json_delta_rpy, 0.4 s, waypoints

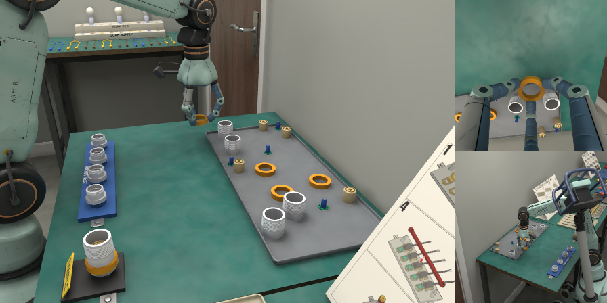R 397 171 88, 0 0 -100, 65 76 0, 40, tips 0 -28 146, 25 14 146, -24 14 146. Base. Camera 237 -691 444, 23 86 -46, 97 -26 0

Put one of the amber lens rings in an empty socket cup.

{"arm": {"position": {"x": -141.8, "y": 21.5, "z": 4.5}, "rotation": {"roll": 0.3, "pitch": 0.3, "yaw": 4.7}, "grip": 0.18, "thumb": {"thumb_x": 0.0, "thumb_y": 10.1, "thumb_z": -3.5}, "index": {"index_x": -12.8, "index_y": -7.3, "index_z": -5.4}, "middle": {"middle_x": 13.3, "middle_y": -7.4, "middle_z": -5.6}}, "base": {"forward": -0.1, "left": 0.1, "turn_left": 0.0}}
